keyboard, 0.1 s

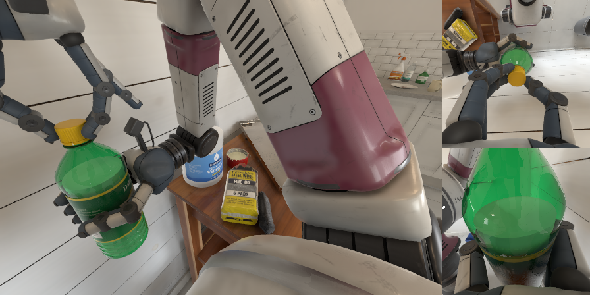R -195 217 161, -61 10 -79, -79 1 61, 32, tips 0 -27 143, 23 22 145, 0 23 145, -23 24 145. L -181 91 196, 0 100 -1, -72 0 -69, 22, tips 0 21 144, 23 -12 146, 0 -19 146, -23 -87 142. Camera 464, 0 54 84, 100 0 0

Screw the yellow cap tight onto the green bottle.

R> x14 L> d2 w1 e10 x15
